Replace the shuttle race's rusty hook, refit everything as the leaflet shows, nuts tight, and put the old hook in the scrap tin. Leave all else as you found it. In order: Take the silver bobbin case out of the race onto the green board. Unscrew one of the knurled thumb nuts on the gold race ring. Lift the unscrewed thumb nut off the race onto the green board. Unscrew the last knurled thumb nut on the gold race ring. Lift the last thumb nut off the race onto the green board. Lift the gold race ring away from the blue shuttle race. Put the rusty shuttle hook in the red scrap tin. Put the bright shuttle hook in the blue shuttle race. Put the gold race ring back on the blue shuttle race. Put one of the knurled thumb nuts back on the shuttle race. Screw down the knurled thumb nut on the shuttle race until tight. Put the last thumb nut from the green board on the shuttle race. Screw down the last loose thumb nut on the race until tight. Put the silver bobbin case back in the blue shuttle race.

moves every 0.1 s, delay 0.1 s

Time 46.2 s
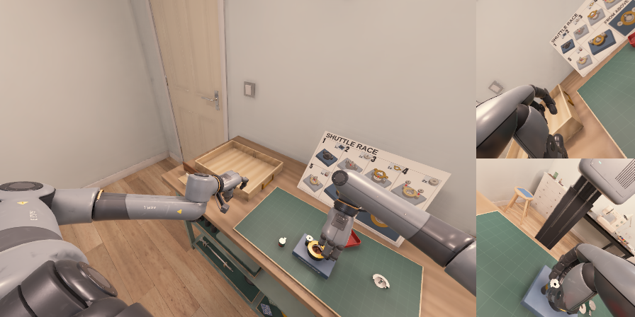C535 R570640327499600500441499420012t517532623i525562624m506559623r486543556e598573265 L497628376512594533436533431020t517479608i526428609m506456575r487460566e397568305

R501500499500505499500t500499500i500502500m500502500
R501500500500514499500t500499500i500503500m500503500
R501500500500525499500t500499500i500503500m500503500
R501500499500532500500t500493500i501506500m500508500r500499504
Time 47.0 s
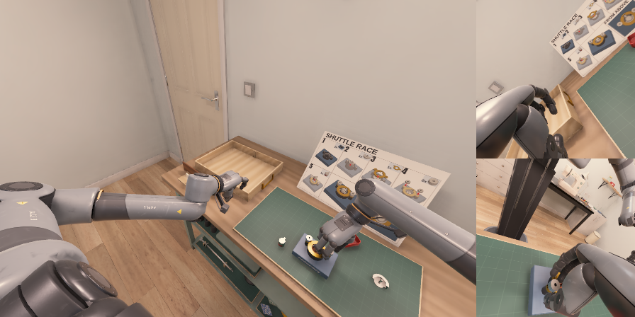C535 R570639327501600500402501478030t517523623i526570625m506570624r487542563e610575251 L497628376512594533436533431020t517479608i526428609m506456575r487460566e397568305

R500500499500534501500
R501500499501535500500i500501500r500499502e517496470
R500499499501535500500
R500500499501534500500
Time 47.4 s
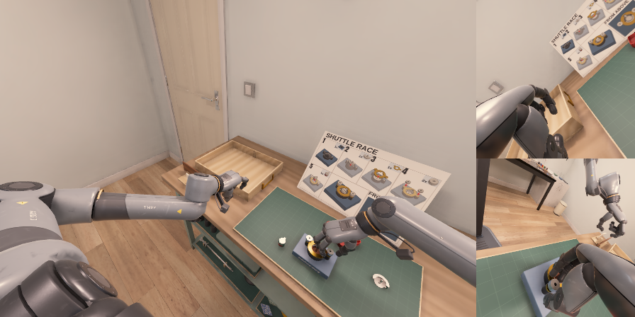C535 R570640327500600500404500529030t517523624i526570625m506570624r487540566e617574238 L497628376512594533436533431020t517479608i526428609m506456575r487460566e397568305

R500500499500534500500
R500500499500534500500
R499500499501534500500
R499500499501533501500
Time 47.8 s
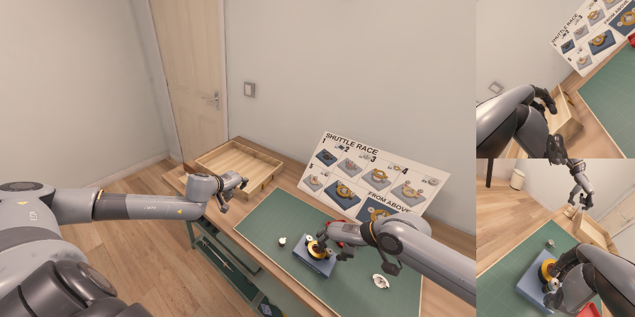C535 R571640327500600500436500577031t517523624i526570625m506570624r487540566e621572229 L497628376512594533436533431020t517479608i526428609m506456575r487460566e397568305

R498500499501533501500
R498501500500534500500
R499500500500534499500
R499501500500534499500
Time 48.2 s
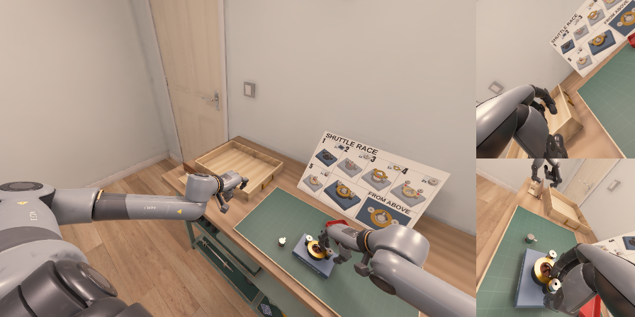C535 R571639327500600500481500598031t517523624i526570625m506570624r487540566e620580223 L497628376512594533436533431020t517479608i526428609m506456575r487460566e397568305

R499500501500534499500e490524502
R499500501500534499500
R500500501500535499500
R501501501500535499500
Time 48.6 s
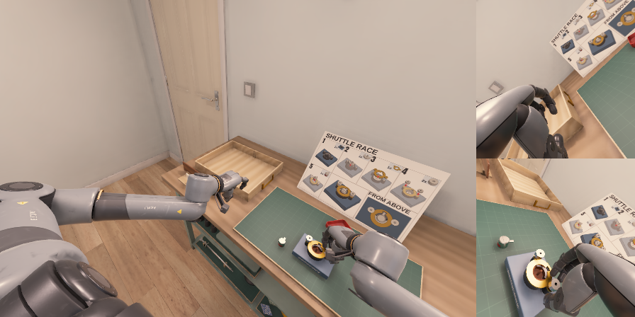C535 R570639327499600501532500595031t517523624i526570625m506570624r487540566e615590225 L497628376512594533436533431020t517479608i526428609m506456575r487460566e397568305

R501501501500534499500e484519519
R500501501499534499500
R500500501499535499500
R500500500499528499500t500506500i499494500m500495500
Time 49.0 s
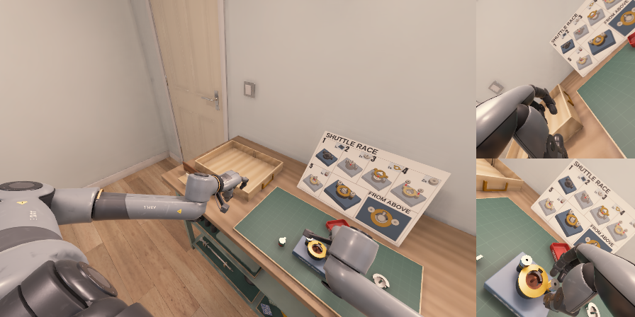C535 R571639327499600501570500571031t517523624i526570625m506570624r487540566e607598234 L497628376512594533436533430020t517479608i526428609m506456575r487460566e397568305

R500500500499514499500m500490500
R501501500499505499500t500506500i499494500m500495500
Rt500505500i499494500m500495500
Rt500501500i500498500m500499500
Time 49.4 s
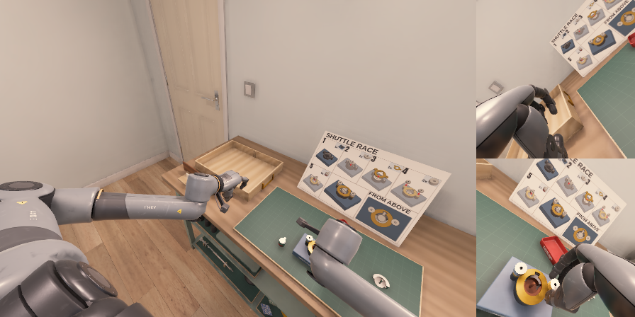C535 R571639327500600500579500561017t517530624i525564625m506563625r487540566e604600236 L497628376512594533436533431020t517479608i526428609m506456575r487460566e397568305

Rt501511497i500494498m500494498r500500499
Rt502520493i499490496m500490496r500500497
R500500499500492500500t501512496i500494498m500494498e507493495
R500499499500478500500t501513496i499493498m500495498r500500497
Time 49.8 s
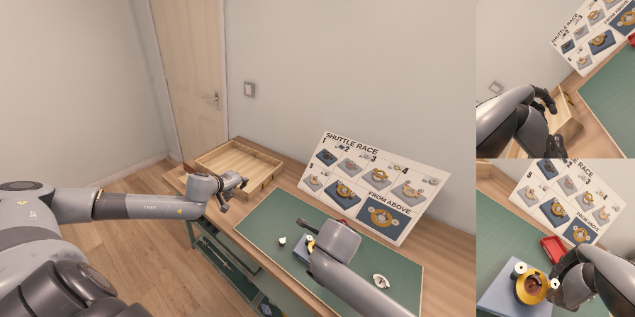C535 R571640327500600500576500565011t517533623i525562624m506560624r487540564e605599235 L497628376512594533436533431020t517479608i526428609m506456575r487460566e397568305

R500499499500469500500t502515495i499492497m500494497r500500497
R499499499500465501500t502518493i499490496m500492496r500500497
R499499499500464501500t502520492i499489496m500491496r500500497
R499499499501465501500t502523491i499487496m500490495r500500497e518477483
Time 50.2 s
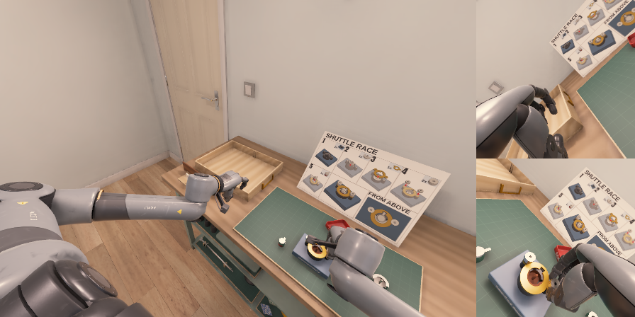C535 R571640327500600500537500593011t517534623i525562624m506560624r487540561e613592227 L497628376512594533436533431020t517479608i526428609m506456575r487460566e397568305

R499499499501465501500t503526489i499485495m500488494
R499499499500465501500t503527489m500487494r500501498
R499498499500465501500t503525489m500488494
R499498499500465501500t503523491i499486495m500489495r500501499
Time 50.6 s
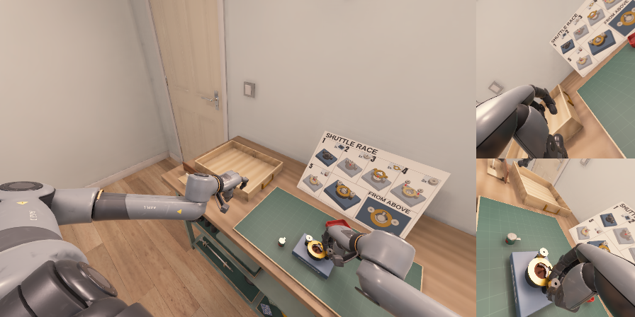C535 R570640327500600500485500599010t516534623i525562624m506560624r487541558e619582223 L497628376512594533436533431020t517479608i526428609m506456575r487460566e397568305

R500498499500465501500t503521491i499488495r500501499
R500499500500465500500t503520493i499488496m500490496r500501499
R500499500501466500500t503519493i499489496r500501499
R501498500500466500500t503519493m500491496r500501499
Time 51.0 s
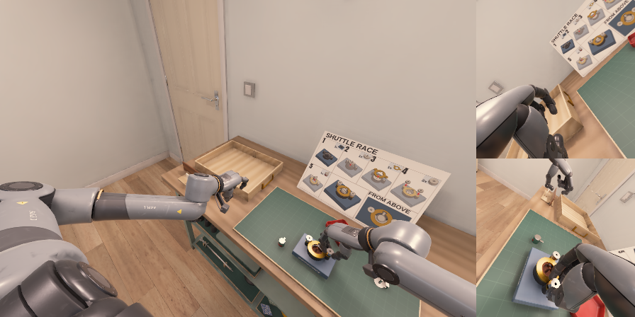C535 R571640327500600501433500574011t517534623i525562624m506560624r487542557e621571228 L497628376512594533436533431020t517479608i526428609m506456575r487460566e397568305

R501499500500465500500
R500499500500465500500t502518494i499490497
R500499500500465500500
R500499500499465500500
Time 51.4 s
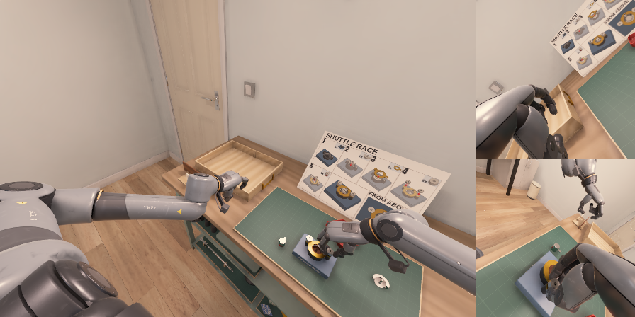C535 R570640327500600501405500531011t517534623i525562624m506559624r486543556e618571237 L497628376512594533436533431020t517479608i526428609m506456575r487460566e397568305

R499499500499465500500
R499499500500464500500
R500499500500464499500t502517494m500493497
R500499500500465499500i499491497e481498531
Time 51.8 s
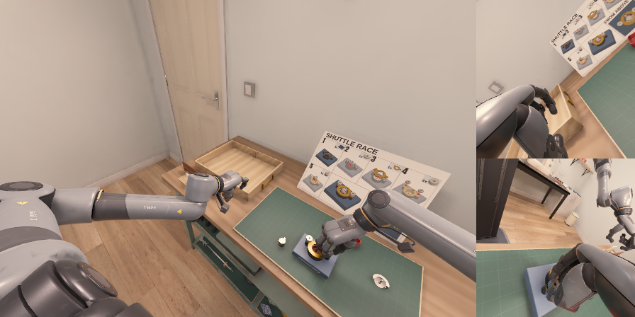C535 R570640327499600501401500485011t517533623i525562624m506559624r486543556e611574249 L497628376512594533436533430020t517479608i526428609m506456575r487460566e397568305

R500499500500465499500
R500499500500465499500t501513495i499492497m500494497
R500499500500465499500t501516495i499491497
R500499500500465499500t501517494m500493497e478495524
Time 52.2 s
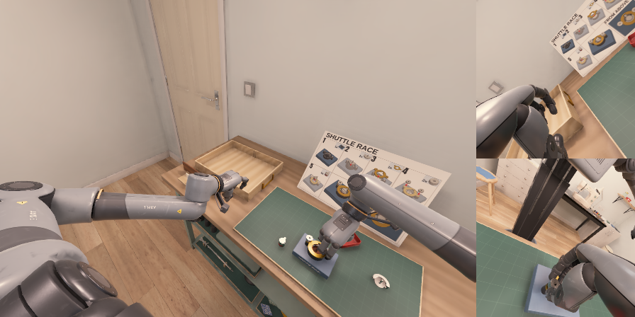C535 R570639327499600501422500438011t517533623i525562624m506559624r486543556e602573260 L497628376512594533436533430020t517479608i526428609m506456575r487460566e397568305

R500499500500472499500t500509498i500495499m500496499
R500499500500485499500t501500500i500500501m500500501
R500499500500497499500t500499500i500501500m500501500
R500499500500505500500t500499500i500501500m500502500
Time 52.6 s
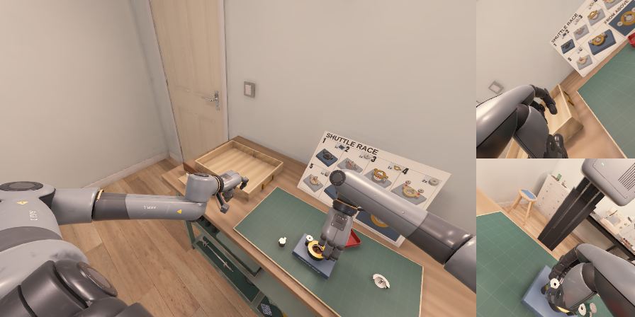C535 R570639327500600500440500420014t518531623i525563625m506560625r486543556e598572265 L497628376512594533436533431020t517479608i526428609m506456575r487460566e397568305

R500500500500514500500t500498499i500502499m500502499
R501500499500525500500t500498499i500503499m500503499
R501500499500532500500t500493500i501507500m500508500r500499504
R501500499500534500500r500499505e522500475
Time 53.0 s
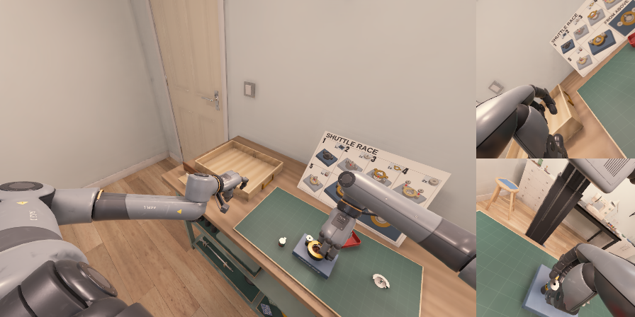C535 R570639327500600500418501443021t517528623i525567624m506564624r486542557e603573259 L497628376512594533436533431020t517479608i526428609m506456575r487460566e397568305

R500500499500535501500i500503501r500499505
R500500499500535501500r500499505
R500500499500535501500t499499500m500501500r500499505
R500500499500534500500i500500499r500499504e519495469
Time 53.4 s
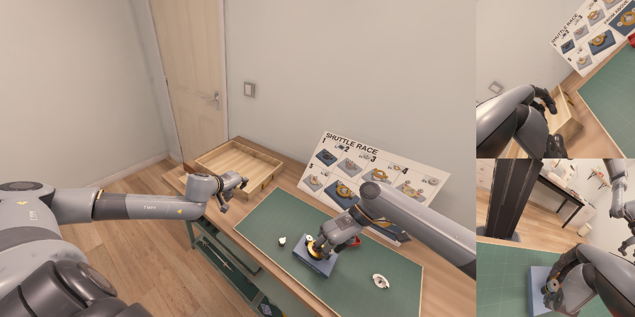C535 R570639327500600500400500498030t517524623i526570625m506570624r487541565e612574248 L497628376512594533436533431020t517479608i526428609m506456575r487460566e397568305

R500500499501534500500
R500500498501534500500r500500501
R500500499501534501500r500500501
R500501499500534501500
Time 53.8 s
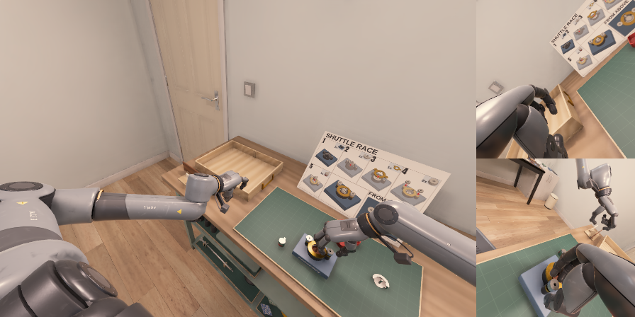C535 R571639327500600500412500547030t517524623i526570624m506570624r487540566e619571236 L497628376512594533436533431020t517479608i526428609m506456575r487460566e397568305

R500501499500534500500
R499500499500534500500
R498500499500534500500
R498500499501533500500
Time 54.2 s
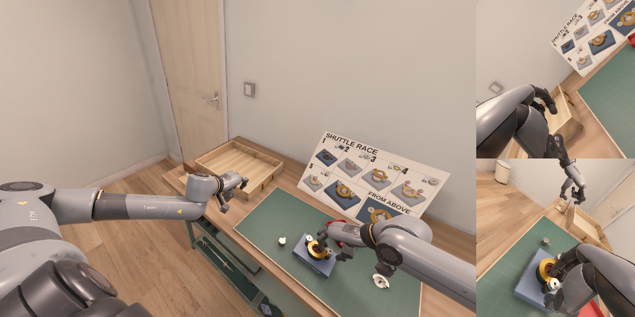C535 R570640327500600499441501581030t517524623i526570624m506570624r487540567e621570228 L497628376512594533436533431020t517479608i526428609m506456575r487460566e397568305

R499500499501533500500
R499500500500534500500
R499501500500534499500
R500501501500535499500
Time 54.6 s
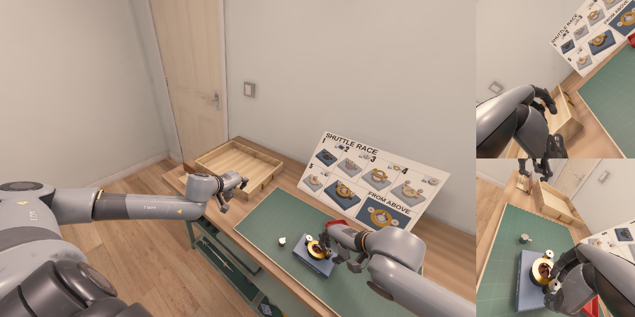C535 R570639327499600500494500600030t517524623i526570624m506570624r487540567e620579224 L497628376512594533436533431020t517479608i526428609m506456575r487460566e397568305

R499501501500535499500e490523507
R500501501500534499500
R500501501500534499500
R501501500499535499500
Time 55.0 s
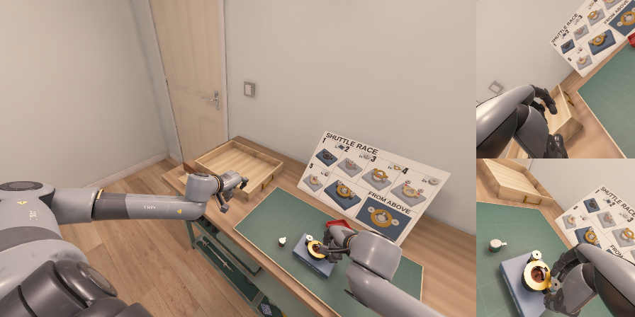C535 R570639327499600501544500590030t517524623i526570624m506570624r487540567e615589228 L497628376512594533436533430020t517479608i526428609m506456575r487460566e397568305

R501500501499535498500e482518523
R500500501499534498500
R500501500499527499500t500505500i500496500m500495500
R501500500499515499500t500510500i499490500m500490500
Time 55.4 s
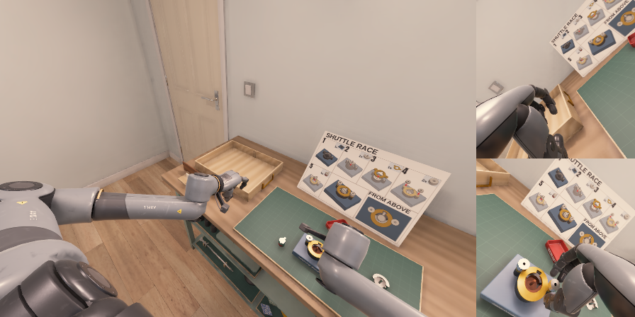C535 R570639327499600501576500565029t517524623i526569624m506569624r487540567e607596236 L497628376512594533436533430020t517479608i526428609m506456575r487460566e397568305

R501500500t501504500i500499500m500498500
R500500500500501499500t502518495i499492498m500492497r500500498
Rt500501500i500497500m500496500r500499500
Rt500496501i500497501m500496501r500500501
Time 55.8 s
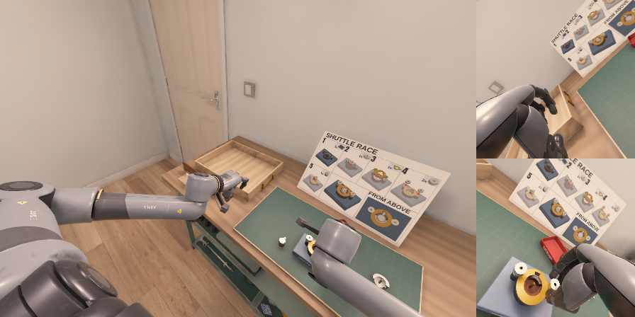C535 R570639327500600501579500562014t517532623i525563624m506562624r487540566e606597238 L497628376512594533436533431020t517479608i526428609m506456575r487460566e397568305

R501500500t501507498i500498499m500498499r500500501
Rt503526490i499491496m500491495r500500498
R500500499500498500500t503528489i499489495m500490494r500500497
R500500500500486500500t503527488i499488495m500489494r500500497
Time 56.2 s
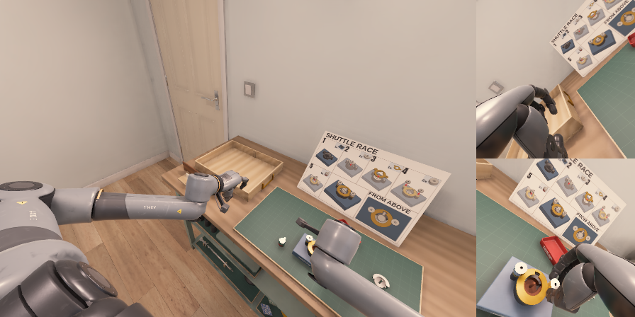C535 R570639327500600501578500563011t517534622i525562624m506560623r487540565e606597237 L497628376512594533436533431020t517479608i526428609m506456575r487460566e397568305

R500500500500473500500t504530486i499485494m500486493r500500497e518484483
R500499499500466501500t505532484i499484494m500486493r500500497
R500499500500464501500t505535482i499482493m500484492r500500497
R500499500500464501500t505534482r500500497
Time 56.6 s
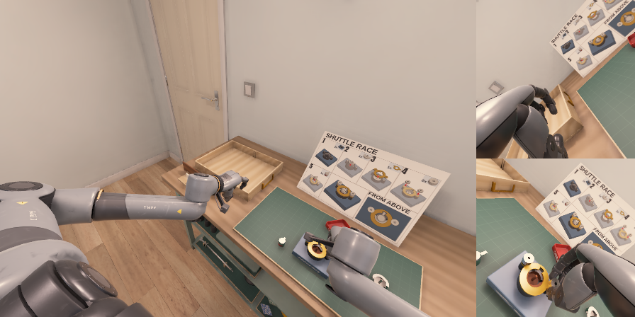C535 R570640327500600500537500593010t517535622i525562623m506560623r487540561e614590230 L497628376512594533436533431020t517479608i526428609m506456575r487460566e397568305

R500499500500465501500t505533483m500485492r500500497
R500499500501465501500t505531485i499483494m500486493e513475489
R499499500501465501500
R499499500501465501500t504529486i499485494m500487494r500501499
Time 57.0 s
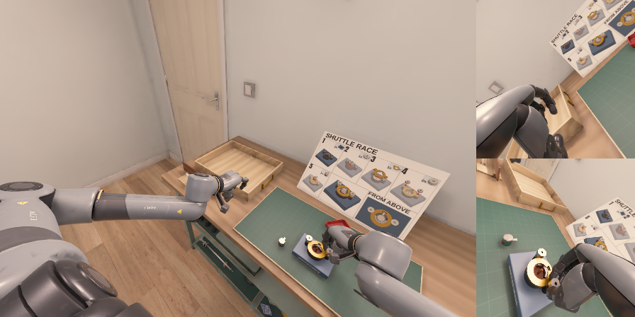C535 R570640327500600500492500600010t517535622i525562624m506560623r487540558e619580225 L497628376512594533436533431020t517479608i526428609m506456575r487460566e397568305

R499499500500465500500t503528487i499485494m500488494r500501499
R500499500500465500500t503527488i499486495r500501499
R500499500500465500500t503526488r500501499
R500499501500466500500m500489495r500501499
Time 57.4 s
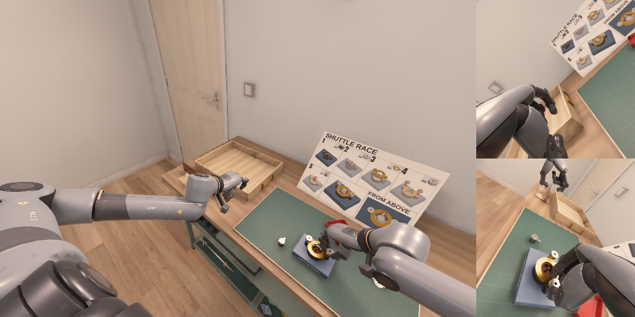C535 R570640327500600500443500582010t517535622i525562624m506560623r487541557e622569228 L497628376512594533436533431020t517479608i526428609m506456575r487460566e397568305

R500499501500466500500r500501499
R500499501500465500500t503525489i499487495r500501499
R500499501500464500500t503526489i499486495
R499499501499464500500
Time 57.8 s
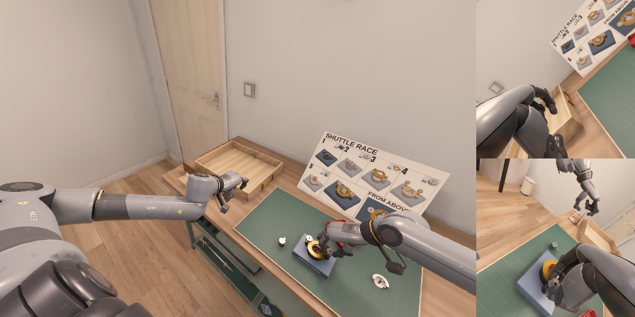C535 R570640327500600501410500543010t517535622i525562624m506560623r486543556e619568237 L497628376512594533436533431020t517479608i526428609m506456575r487460566e397568305

R499499501499465500500
R499499501500465500500
R499499501500464499500
R499499501499464499500
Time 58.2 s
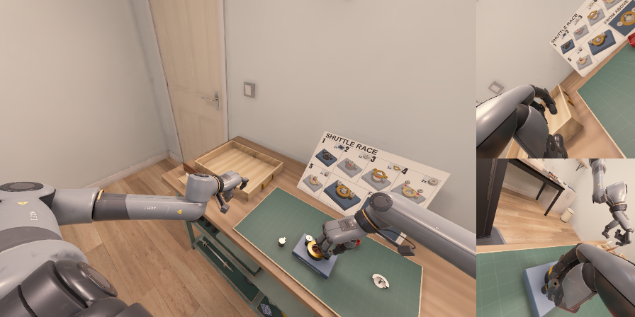C535 R570640327500600501401500485010t517534622i525562624m506560623r486543556e612572248 L497628376512594533436533431020t517479608i526428609m506456575r487460566e397568305

R499499501499464499500e479499530
R499499500499465499500 L499500500
R499499500499465499500
R499499500499464499500
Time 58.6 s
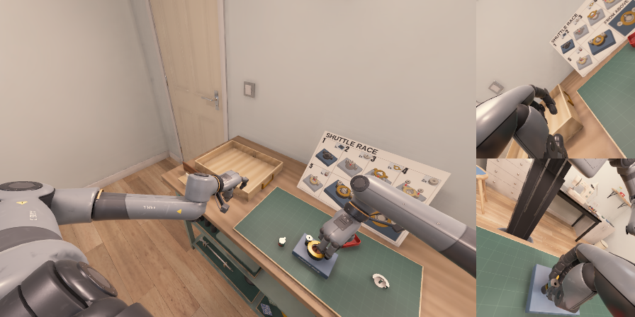C535 R570639327499600501418500443010t517534622i525562624m506560623r486543556e603571260 L497628376512594533436533430020t517479608i526428609m506456575r487460566e397568305

R499499500500466499500t502520492i499490496m500492496
R499499500500478499500t501507498i500496499m500497499e486496515
Rt500499500i500501500m500501500
R499499499499501499500t499499500
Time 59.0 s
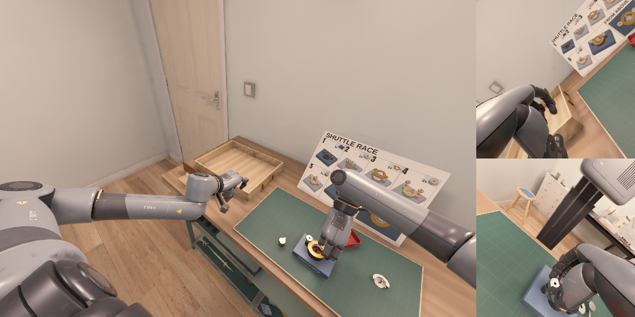C535 R570639328499600501440500420013t518533623i525564624m506561623r486543556e598570266 L497628376512594533436533431020t517479608i526428609m506456575r487460566e397568305

R500500499499508499500t499498500i500501500m500502500
R500500499500519500500t499498500i500502500m500503500
R500500499500529500500t500494500i501506500m500506500r500499502
R501500498500534500500t500492500i501507500m500506501r500499505
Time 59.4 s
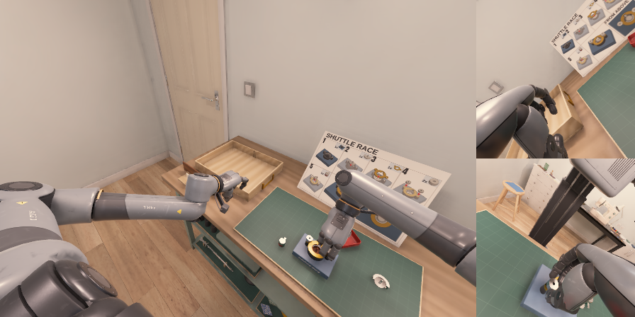C535 R570639327500600500422500438019t517530623i525566624m506564623r486542556e602571261 L497628376512594533436533431020t517479608i526428609m506456575r487460566e397568305

R501500498500535500500i500505500m500505501r500498507e523500474
R502500498500535500500t500497501i500501501m500503501r500498506 L501500500
R501500499500535500500r500499505
R500500499500534501500i500499500m500501500r500500504
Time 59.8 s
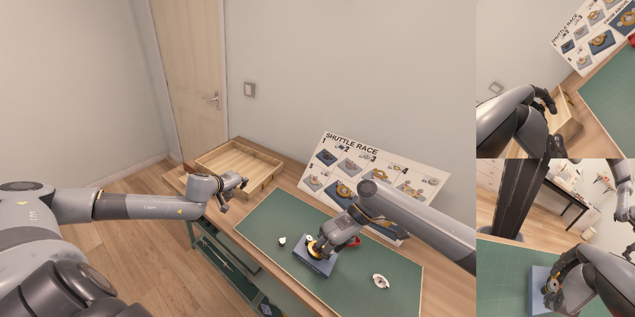C535 R570639327501600500401501485030t517524624i526571625m506569624r487540564e611571250 L497628376512594533436533431020t517479608i526428609m506456575r487460566e397568305

R500501499500534501500m500501500e517495472 L499499499
R500501499500534501500
R500500499501534500500
R500500498500534500500
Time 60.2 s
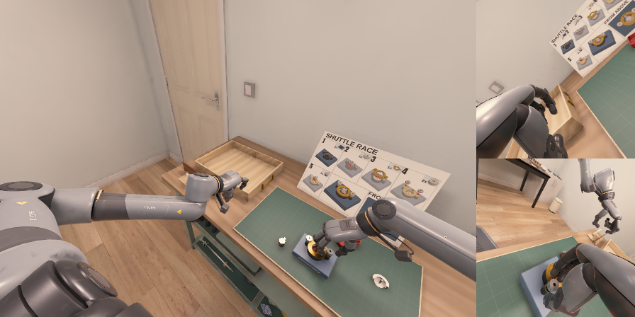C535 R570639327500600500406500535030t517524624i526570624m506570624r487540567e618569239 L497628376512594533436533431020t517479608i526428609m506456575r487460566e397568305

R501500499500534500500
R500500499500534500500
R499500499501534500500
R498500499500534500500
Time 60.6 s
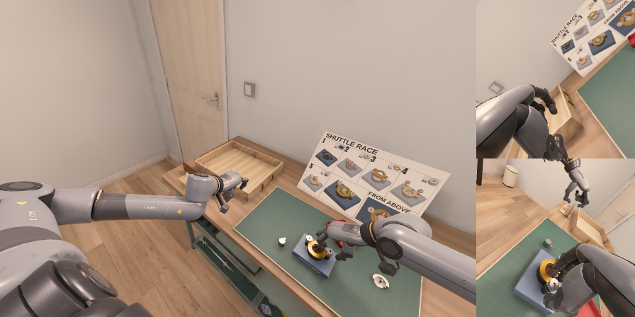C535 R571639327500600500436500577030t517524624i526570624m506570624r487540567e622566230 L497628376512594533436533431020t517479608i526428609m506456575r487460566e397568305

R498501499500533500500 L500500500
R499502499500534500500
R499501500500535500500
R500500500500534499500
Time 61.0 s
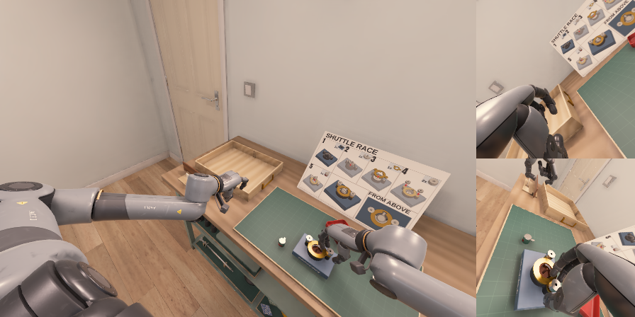C535 R570639327499600500487500599030t517524624i526570624m506570624r487540567e621575226 L497628376512594533436533431020t517479608i526428609m506456575r487460566e397568305

R500501501500534499500e492523504
R500501501500535499500
R500501501500535498500
R501501501500535498500e486519518
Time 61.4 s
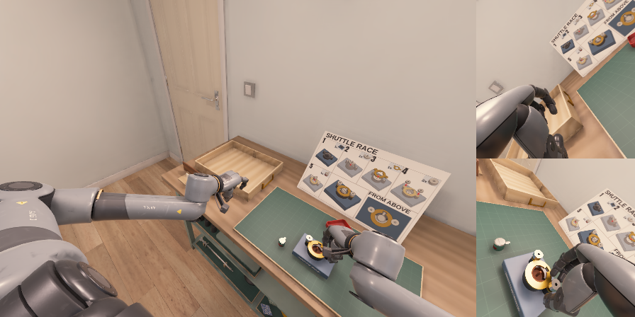C535 R570639327499600501538499593030t517524624i526570624m506570624r487540567e617584228 L497628376512594533436533430020t517479608i526428609m506456575r487460566e397568305

R501500501499535499500
R501500501499535499500
R501501500499532499500t500504500i500498500m500498500
R500501500499521499500t500506500i499493500m500492500
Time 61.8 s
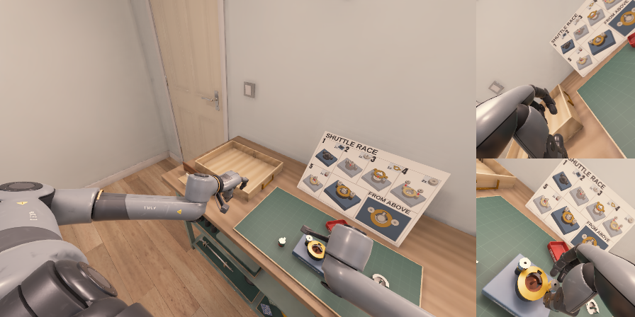C535 R570639327499600501573500568029t517524624i526570624m506570624r487540567e610592237 L497628376512594533436533431020t517479608i526428609m506456575r487460566e397568305

R500500500499510499500i499490500m500490500
Rt500505500i500496500m500495500
Rt500505500i500495500m500496500
Rt500504498i500498499m500498499
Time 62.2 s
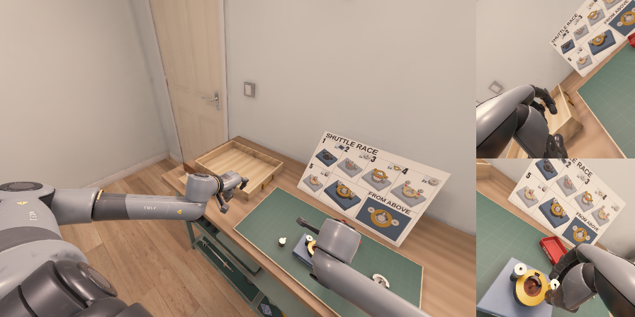C535 R570639327500600500579500561014t517531624i525562625m506561625r487540567e607594239 L497628376512594533436533431020t517479608i526428609m506456575r487460566e397568305

Rt501518494i499491497m500491496r500500498
R500501499500497500500t503529487i499485494m500486493r500500497
R500500499500485500500t504531486i499484494m500485493e511490491
R500499499500473500500t504531486i499484494m500485493r500500497
R500499499500466500500r500500497
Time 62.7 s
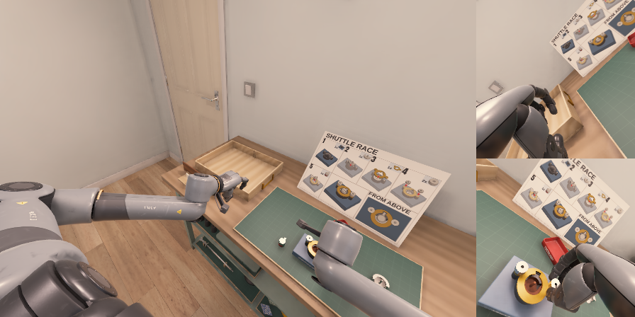C535 R570639327500600500569500572010t517534623i525561624m506560624r487540564e612590235 L497628376512594533436533430020t517479608i526428609m506456575r487460566e397568305

R500500499500465501500t503528487i499485494
R500500499500465501500t503526489i499486495m500487494r500500497e516479480
R500499499500464501500t503523490i499487495m500488494
R500499499501464501500t502522492i499488496r500501497
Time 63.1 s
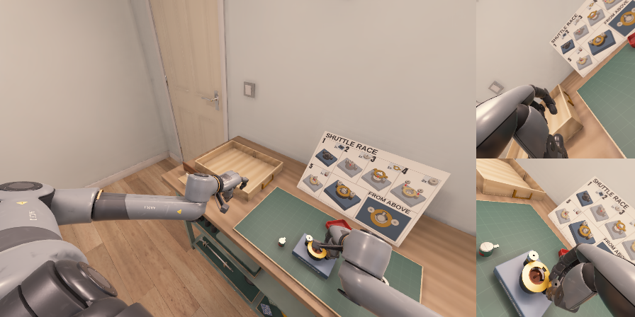C535 R570640327500600500525500597010t517534623i525561624m506560624r487541560e618582228 L497628376512594533436533431020t517479608i526428609m506456575r487460566e397568305

R500499499501465501500t502520492i499489496m500489495
R500499499500465501500m500490495r500501498
R500499499500465501500t502519493r500501498
R500499500500466500500
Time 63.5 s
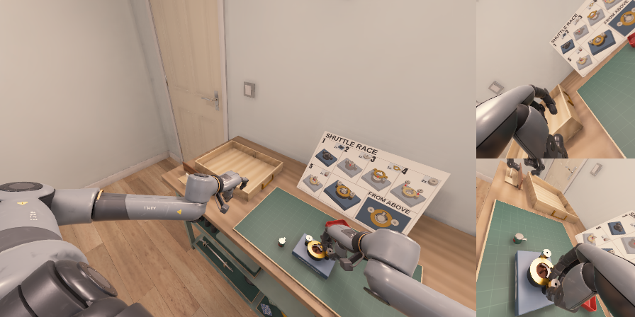C535 R570640327500600500466500594011t517534623i525561624m506561624r487542557e621572226 L497628376512594533436533431020t517479608i526428609m506456575r487460566e397568305

R501499500500466500500r500501499
R502499501500466500500t502520492
R502499501500465500500t502521492m500489495
R501499501500465500500t502522491i499488496
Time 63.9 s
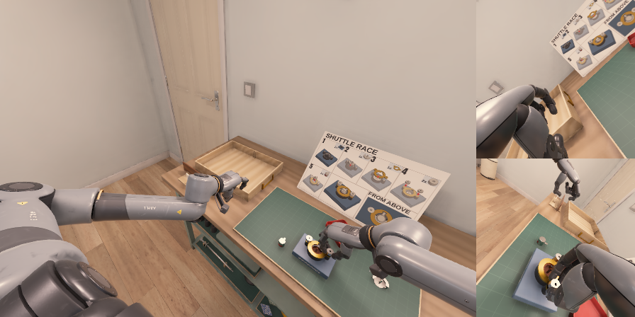C535 R570640327500600500428500570011t518534623i525561624m506560624r486543556e621564234 L497628376512594533436533431020t517479608i526428609m506456575r487460566e397568305

R501499501500465500500t502523491m500488495
R500499501500464500500t502524490i499487495
R500499502500464500500
R500499502500465500500t502523491e484508530
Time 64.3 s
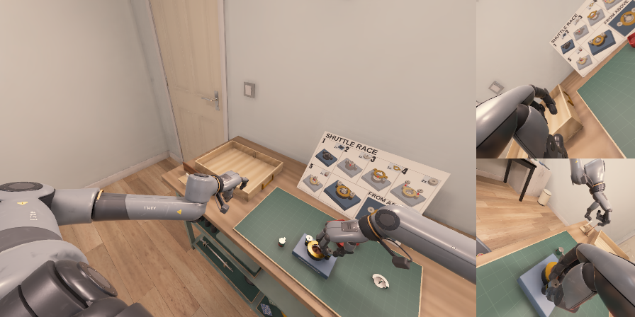C535 R570640327500600501402499518010t518534623i525561624m506560624r486543556e616568243 L497628376512594533436533431020t517479608i526428609m506456575r487460566e397568305

R500499502500465499500
R500499501499464499500t501522491i499488496m500490495
R500499501499464499500
R499499502500465499500t501520492i499489496e478499528
